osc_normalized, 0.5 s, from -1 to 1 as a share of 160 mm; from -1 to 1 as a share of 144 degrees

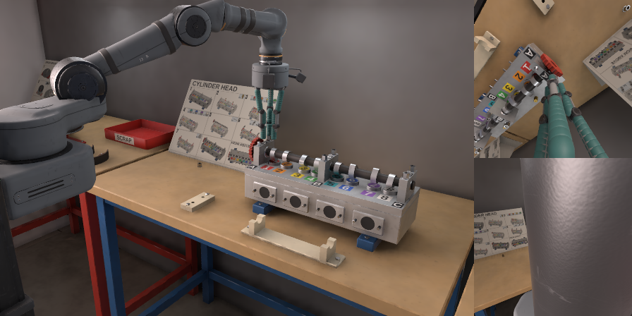R 664 -170 1012, 0 0 -100, 4 100 0, 19. Base. Camera -325 -783 1359, 76 56 -34, 59 -81 0

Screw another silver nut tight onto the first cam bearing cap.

[0.000, -0.003, 0.005, 0.002, 0.000, 0.436, 0.70, 0.000, 0.000, 0.000]
